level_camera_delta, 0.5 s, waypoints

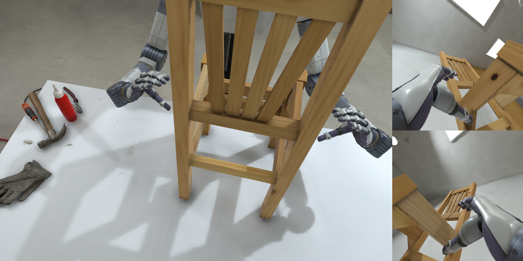R -86 721 610, 82 -4 -57, 1 -100 8, 96, tips 15 -13 123, 21 105 124, 4 106 125, -13 107 122, -28 104 102. L 373 723 497, -98 -3 -17, -2 100 -8, 96, tips 15 12 123, 21 -105 124, 4 -106 125, -13 -107 121, -28 -104 102. Base. Camera 1887, 0 83 55, 100 0 0

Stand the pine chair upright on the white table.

R499502495t500500500i499500500m500500500r500500500l500500500 L500500500500500500499t500500500i500499500m500499500r500500500l500500500 B500500500
